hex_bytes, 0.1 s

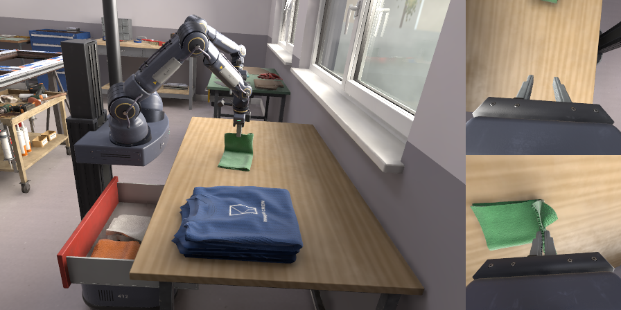R 61 508 1369, 3 96 26, 11 -27 96, 4. L 41 410 1745, 0 91 -42, -100 0 1, 40. Base. Camera 1421, 3 41 91, 100 -7 0

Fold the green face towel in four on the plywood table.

80777D7E879C804803FFF800800800800800800A25800800800
